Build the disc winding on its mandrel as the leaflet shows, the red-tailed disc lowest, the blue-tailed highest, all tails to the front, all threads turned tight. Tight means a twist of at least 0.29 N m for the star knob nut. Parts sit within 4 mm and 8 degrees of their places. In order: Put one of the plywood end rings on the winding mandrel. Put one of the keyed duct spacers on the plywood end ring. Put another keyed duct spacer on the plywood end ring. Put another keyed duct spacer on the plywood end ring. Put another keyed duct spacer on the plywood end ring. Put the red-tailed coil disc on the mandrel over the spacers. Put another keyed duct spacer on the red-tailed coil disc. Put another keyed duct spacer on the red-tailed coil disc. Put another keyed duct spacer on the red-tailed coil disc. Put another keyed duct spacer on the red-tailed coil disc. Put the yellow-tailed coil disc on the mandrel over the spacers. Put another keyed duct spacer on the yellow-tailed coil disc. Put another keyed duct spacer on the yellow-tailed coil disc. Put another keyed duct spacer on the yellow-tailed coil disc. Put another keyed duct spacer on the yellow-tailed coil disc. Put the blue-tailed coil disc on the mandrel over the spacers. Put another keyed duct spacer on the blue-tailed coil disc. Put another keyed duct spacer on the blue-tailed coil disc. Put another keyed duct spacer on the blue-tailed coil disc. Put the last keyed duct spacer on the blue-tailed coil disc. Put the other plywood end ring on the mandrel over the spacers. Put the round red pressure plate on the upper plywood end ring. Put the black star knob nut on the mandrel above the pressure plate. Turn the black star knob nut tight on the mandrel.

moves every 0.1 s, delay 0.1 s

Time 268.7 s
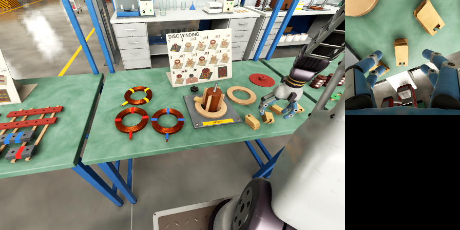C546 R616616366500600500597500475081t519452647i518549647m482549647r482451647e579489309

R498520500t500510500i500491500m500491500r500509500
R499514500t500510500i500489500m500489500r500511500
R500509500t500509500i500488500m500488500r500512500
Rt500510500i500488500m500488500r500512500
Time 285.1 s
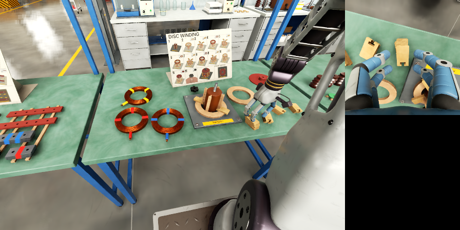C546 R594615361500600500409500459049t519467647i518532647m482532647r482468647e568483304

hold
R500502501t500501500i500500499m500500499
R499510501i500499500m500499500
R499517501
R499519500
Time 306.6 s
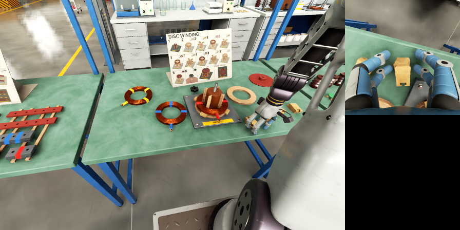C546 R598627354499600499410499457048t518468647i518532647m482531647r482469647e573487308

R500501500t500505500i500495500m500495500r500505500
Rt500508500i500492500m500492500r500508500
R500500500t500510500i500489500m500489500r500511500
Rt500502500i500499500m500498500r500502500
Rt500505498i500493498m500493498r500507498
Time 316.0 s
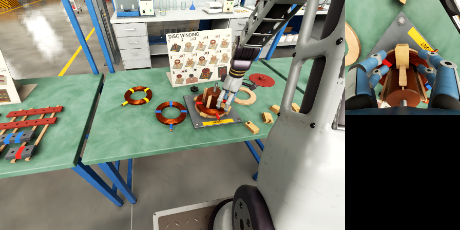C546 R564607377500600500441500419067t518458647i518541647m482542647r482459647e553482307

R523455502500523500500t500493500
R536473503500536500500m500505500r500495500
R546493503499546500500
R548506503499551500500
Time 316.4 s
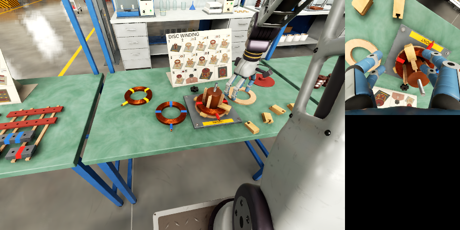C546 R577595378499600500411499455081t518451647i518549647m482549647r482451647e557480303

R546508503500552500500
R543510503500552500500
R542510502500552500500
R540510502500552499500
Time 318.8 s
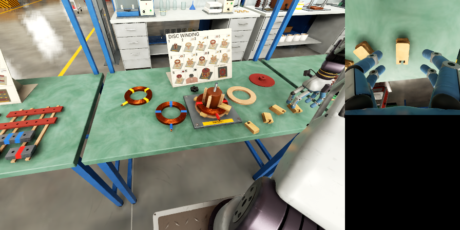C546 R660617383500600500600500506082t518451647i518549647m482549647r482451647e604515320

R499516505500505500500t500507500i500494500m500494500r500506500
R499519504500504500500t500510500i500491500m500491500r500509500
R500514501t500510500i500489500m500489500r500511500
R500509500t500509500i500488500m500488500r500512500
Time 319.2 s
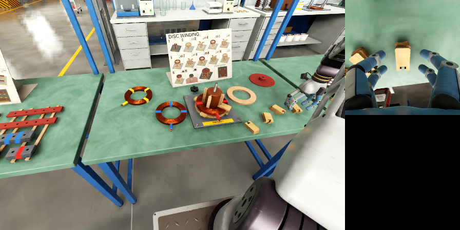C546 R660623385500600500600500501064t518461647i518541647m482541647r482459647e605518322

Rt500509500i500488500m500488500r500512500
Rt500510500i500488500m500488500r500512500
R500499500t500511500i500488500m500488500r500512500
Rt500511500i500488500m500488500r500512500
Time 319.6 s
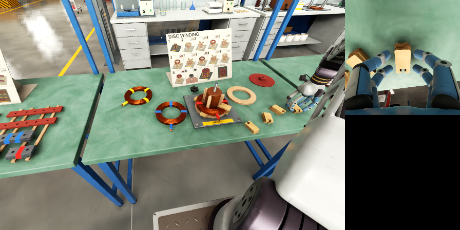C546 R660624385500600500600500501039t518472647i518527647m482527647r482473647e605519322

Rt500502499i500498499m500498499r500502499
Rt500505498i500493498m500492498r500507498
Rt500506498i500492497m500491497r500508497
R499499500t500508498i500489497m500489497r500511497
R495490500500499500500t500513496i500482494m500482494r500519494
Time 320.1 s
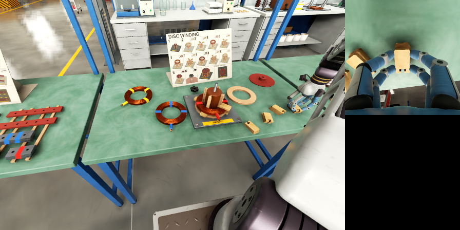C546 R660624385500600500600500501028t518478646i518522646m482522646r482478646e605519322

R489481499500496500500t500517494i500475490m500475490r500526490
R473475497500488500500
R458475496500479500500
R445475496500472500500
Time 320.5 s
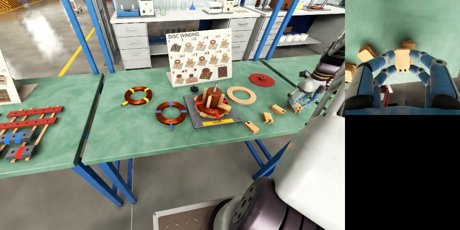C546 R652617384500600500599500512026t518479646i518521646m482521646r482479646e597509319

R441477494500468501500
R438477494500466501500
R438477494500465501500
R438478495500463500500
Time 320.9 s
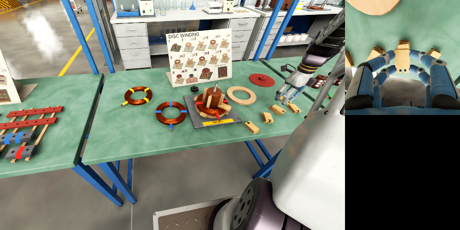C546 R628607382500600501584500555026t518479646i518521646m482521646r482479646e582494314

R438478494500462500500
R438478494500462501500
R438478494499461501500
R439478495499461501500
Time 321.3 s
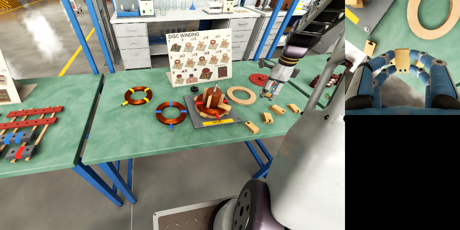C546 R603598379500600501543499590026t518479646i518521646m482521646r482479646e567484306

R438478495500461500500
R438478494500462500500
R438478494500462501500
R439478495499463501500
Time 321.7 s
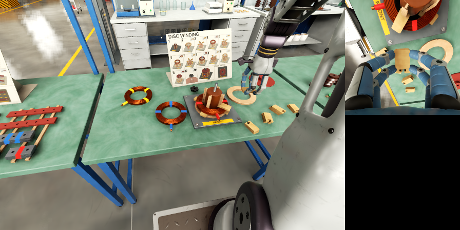C546 R577589376501600501489499599026t518479646i518521646m482521646r482479646e555477297

R439480494499464501500
R438489495500465501500
R442500495500467501500
R454519496500472500500
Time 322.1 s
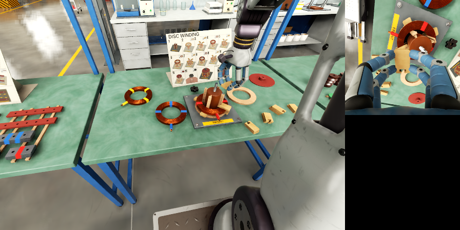C546 R552583374500600501442499581026t518479646i518521646m482521646r482479646e546475292

R470531497500478500500
R484535498500484501500
R492527499500488501500
R497516499
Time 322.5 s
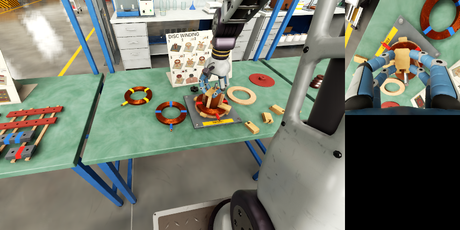C546 R541595373500600500421500561026t518479646i518521646m482521646r482479646e543477297

R499506500500498500500
hold
hold
R500501500
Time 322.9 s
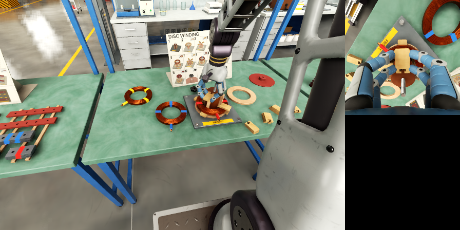C546 R540597373500600500418500558026t518479646i518521646m482521646r482479646e543477298

R500504500
R500505500
R500505500
R500505500
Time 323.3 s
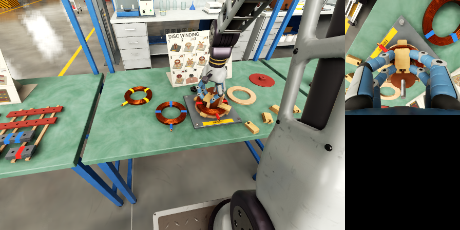C546 R540599373500600500418500558026t518479646i518521646m482521646r482479646e543478299

R500507500
R500513500
R499519500
R499525500
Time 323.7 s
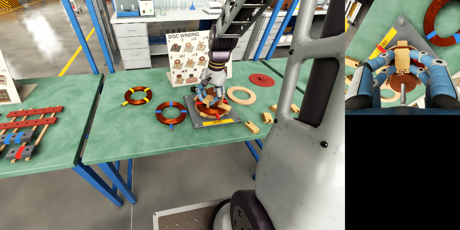C546 R540604373500600500418500558026t518479646i518521646m482521646r482479646e543479302

R500527500
R500525500t500517493
R500519500
R500510500
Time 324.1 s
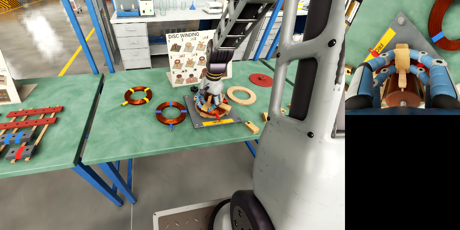C546 R540614373500600500418500558026t518479646i518521646m482521646r482479646e542483309

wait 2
R500500500t500513495i500481493m500481493r500519493
R500501500t500504498i500493498m500493498r500507498
R500500500t500499500i500501500m500501500r500500501
Rr500499500
R500499500i500501500
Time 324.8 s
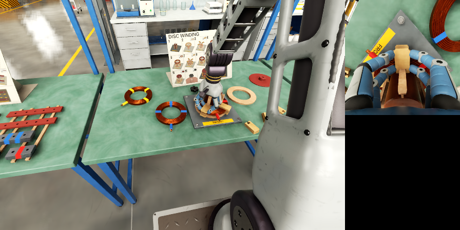C546 R540615373500600500418500558029t518477646i518522646m482523646r482477647e542483309

R500499500t500499500m500501500r500499499
Rt500497500i500502500m500502500r500498500
Rt500492500i500507500m500508500r500493500
Rt500490500i500511500m500510500r500489500
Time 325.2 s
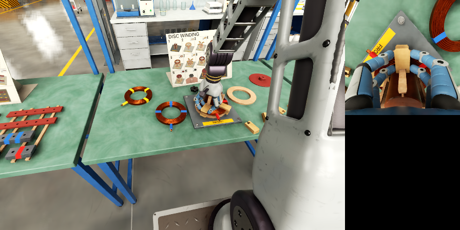C546 R540615373500600500418500558033t518475646i518524646m482524646r482476646e542483309

Rt500488500i500513500m500512500r500487500
Rt500489500i500513500m500512500r500488500
Rt500491500i500510500m500510500r500490500
R500495500t500500501i500501500m500502500r500499500
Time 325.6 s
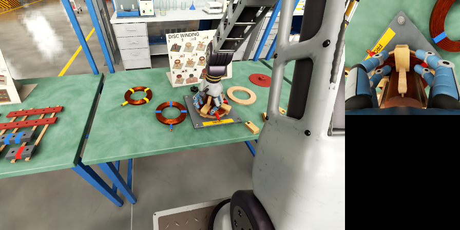C546 R540615373500600500418500558061t518461646i518538646m482538646r482462646e542483309

R500480500t500499500i500501500m500502500r500498500
R500463500500501500500t500496500i500504500m500504500r500496500
R502447500500503500500t500491500i500509500m500508500r500492500
R506440501500507500500t500492500m500508500r500492500
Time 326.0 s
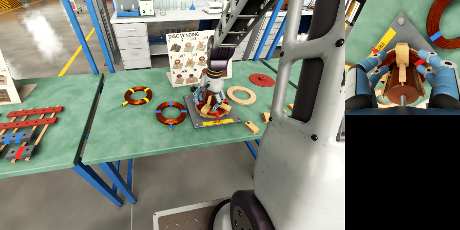C546 R540604373500600501419499559068t518457646i518542646m482542646r482458646e543478300

R518439502500516500500i500506500
R532450503499525500500r500497500
R549469504499531500500
R560490505499533500500
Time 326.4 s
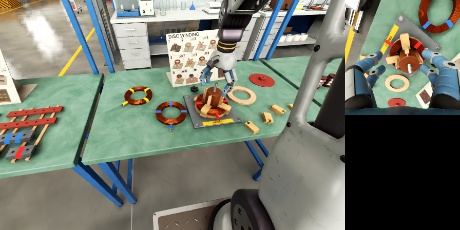C546 R549582374500600501437499577081t518451646i518549646m482548646r482452646e547474291

R566507505499535500500
R565517505500536500500
R563525505500537500500
R561528505500538499500
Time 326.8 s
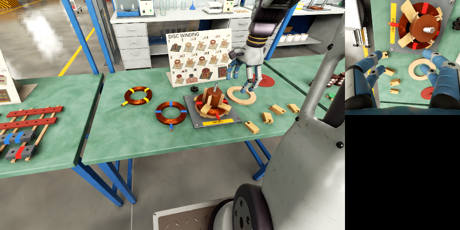C546 R576585376499600500482500598082t518451646i518549646m482548646r482451646e557478297

R561531505500538499500
R561531505500537499500
R560532505500537499500
R560531505500536499500
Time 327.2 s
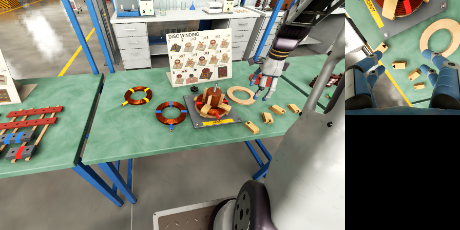C546 R601597378499600500535501594082t518451646i518549646m482548646r482451646e570485307

R560530504500535499500
R558530504500532499500
R551527504500527499500
R543524504500522499500
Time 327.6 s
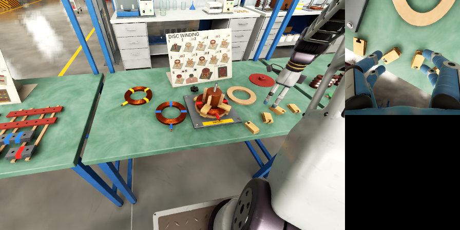C546 R625609380499600500575501567082t518451646i518549646m482548646r482451646e584496315

R532521503501516499500
R521518502501511500500
R510509501500506500500
R503503500
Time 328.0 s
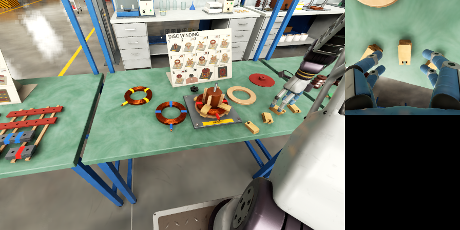C546 R637617381498600500587501549082t518451646i518549646m482548646r482451646e591503318

hold
hold
R499508501501497499500t500503500i500497500m500497500r500503500
R498516502501494499500t500507500i500493500m500494500r500506500
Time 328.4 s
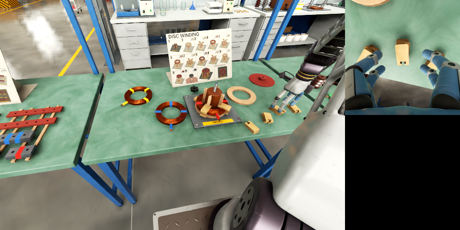C546 R637618381499600500587501549082t518451646i518549646m482548646r482451646e591503318

R497519502t500510500i500490500m500490500r500510500
R498514501t500510500i500489500m500489500r500511500
R500509500t500510500i500488500m500488500r500512500
Rt500510500i500488500m500488500r500512500
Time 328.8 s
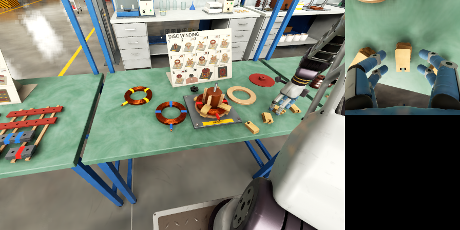C546 R636624382500600501585500553061t518462646i518539646m482538646r482462646e592506320

Rt500511500i500488500m500488500r500512500
R500499500t500511500i500488500m500488500r500512500
Rt500511500i500488500m500488500r500512500
Rt500502499i500497499m500497499r500503499
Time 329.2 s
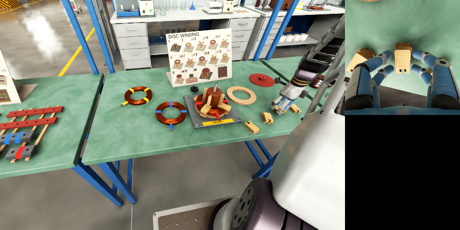C546 R636625382500600501585500553034t518475647i518525646m482525647r482475647e592506320

Rt500505499i500493498m500492498r500508498
Rt500505498i500493497m500492497r500508497
R499498500t500507498i500491497m500490497r500510497
R495490501500501499500t500512496i500483494m500482494r500518494
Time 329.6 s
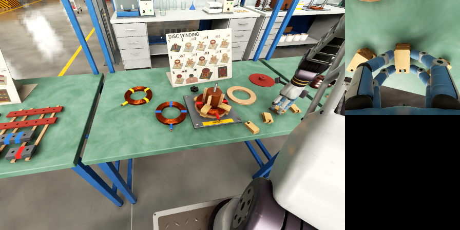C546 R636625382500600501585500553028t518478646i518522646m482522646r482478646e592506320

R488480503500504499500t500517494i500476491m500475490r500525490
R472474507500510500500
R457472511500517500500
R445474514500523500500
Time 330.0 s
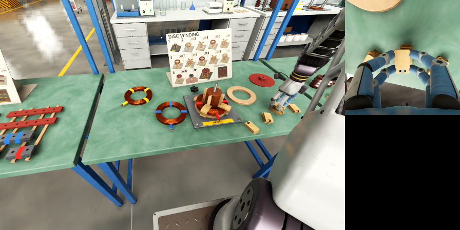C546 R628616383500600501590499545026t518479646i518521645m482521646r482479646e584499318

R440475515500526500500
R438476515500528501500
R438476515500529501500
R438477515500530501500
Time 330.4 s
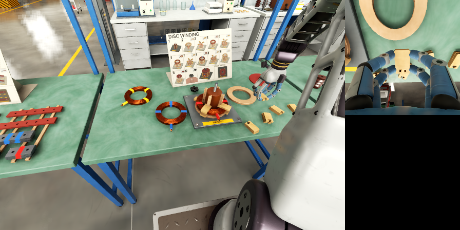C546 R604606389501600501600499509026t518479646i518521645m482521646r482479646e570492317

R438477515500530500500
R438477515500529500500
R439479515500527501500
R444486513500524501500
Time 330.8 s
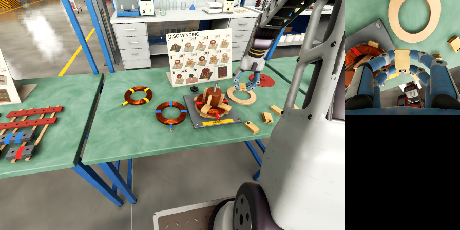C546 R578597395501600500595499468026t518479646i518521645m482521646r482479646e557488315

R452494512500520501500
R465506509500514501500
R478514505500509500500
R490512502500505500500
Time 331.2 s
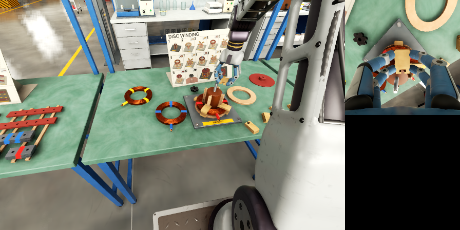C546 R561596400500600500584500445026t518479646i518521645m482521646r482479646e551489318

hold
hold
hold
R501501500
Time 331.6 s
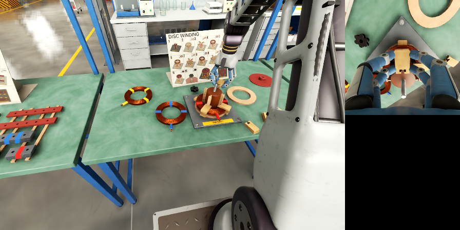C546 R559598400500600500582500443026t518479646i518521645m482521646r482479646e551489318

R502503500
R502504500
R501503500
R500504500
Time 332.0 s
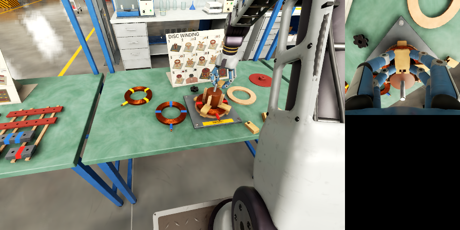C546 R560599400500600500582500443026t518479646i518521645m482521646r482479646e551490319

R500507500
R499513500
R500519500
R500525500
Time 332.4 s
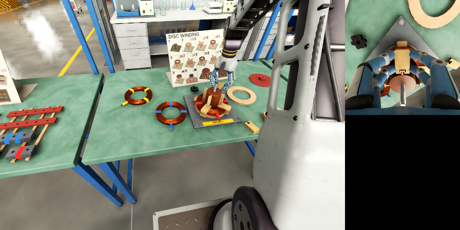C546 R559604400500600500582500443026t518479646i518521645m482521646r482479646e551491321

R500527500
R500524500
R500518500
R500510500
